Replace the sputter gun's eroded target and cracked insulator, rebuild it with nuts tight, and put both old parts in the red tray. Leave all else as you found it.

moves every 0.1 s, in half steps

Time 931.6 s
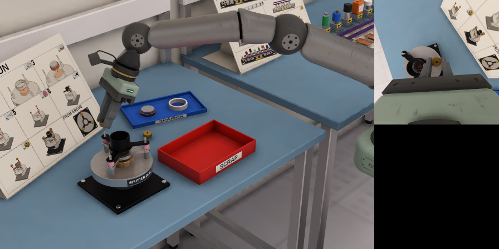C531 R443696584459588476450500587024e557647606

R503498558500490500500
R504530574500488500500
R502558572500486500500
R501576562500484500500
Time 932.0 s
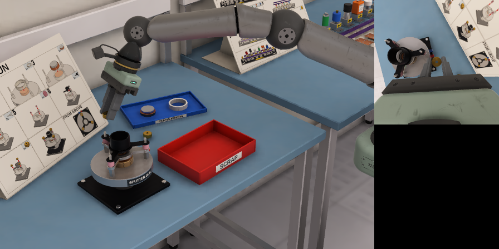C531 R443700599462588473442500582024e556647615

R501590548500484500500
R501594540500484500500
R501592526500486500500
R500586516500490500500
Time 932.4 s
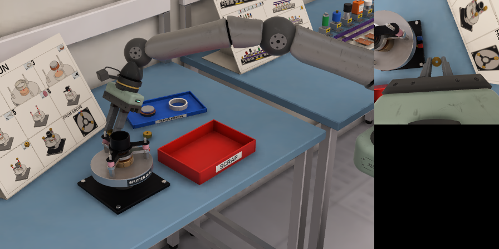C531 R443718608465588469434500575024e553656622

R502570508500492500500
R500552504
R500532500500498500500
R500516500
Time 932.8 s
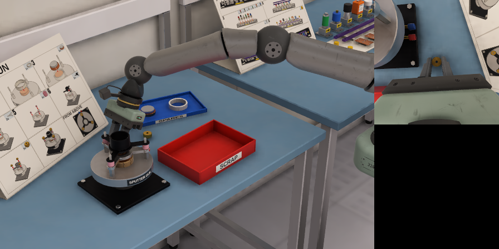C531 R443733609467588467430501571024e551662624

hold
hold
hold
R500502500500500500511
hold
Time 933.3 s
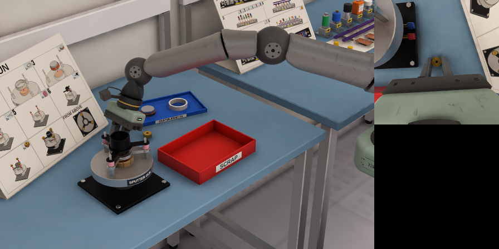C531 R443734609467588467430501571034e551662624

hold
hold
R500492500
R500480500
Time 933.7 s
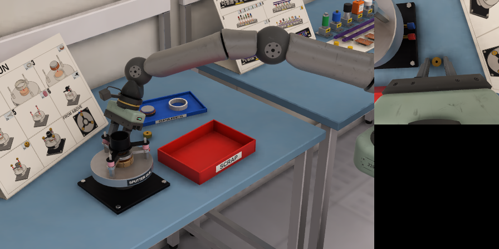C531 R443733609467588467430501571035e551662624

R500458500502502500500
R500434498502506500500
R502416494500512500528
R504408488500518500500
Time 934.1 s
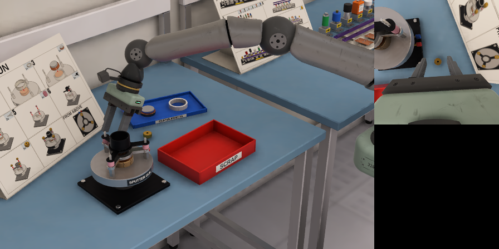C531 R444717609464588469435500576063e553655622

R506406480500520498500
R507406470502524498500
R511414460502526498500
R515422446500528498500
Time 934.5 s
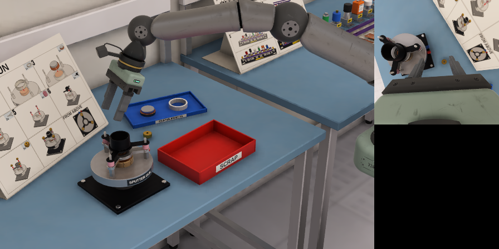C531 R446697601461589477450500587063e559643615

R517434436500528498500
R520448422502526498500
R522468413502524498500
R524492409500522498500
